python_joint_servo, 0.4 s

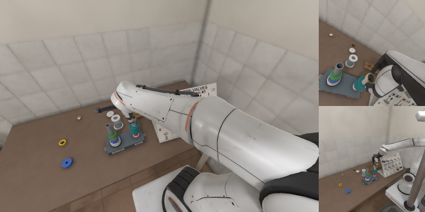R joints -19 -22 137 -42 43 38, 472 87 209, 0 -1 -100, 98 -19 0, 21, tips 21 38 177, 22 96 178, 9 64 89, -14 61 79, -31 59 72. Torso joints 519. Base. Camera 15 125 737, 64 -28 -71, -40 -92 0
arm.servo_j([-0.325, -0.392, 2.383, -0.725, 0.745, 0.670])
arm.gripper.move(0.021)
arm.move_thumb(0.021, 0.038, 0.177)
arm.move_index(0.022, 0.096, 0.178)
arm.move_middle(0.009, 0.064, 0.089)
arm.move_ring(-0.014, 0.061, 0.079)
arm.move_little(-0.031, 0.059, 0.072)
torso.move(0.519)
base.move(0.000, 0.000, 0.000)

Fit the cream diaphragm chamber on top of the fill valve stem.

arm.servo_j([-0.485, -0.250, 2.268, -1.053, 1.166, 1.226])
arm.gripper.move(0.006)
arm.move_thumb(0.022, 0.046, 0.175)
arm.move_index(0.023, 0.084, 0.175)
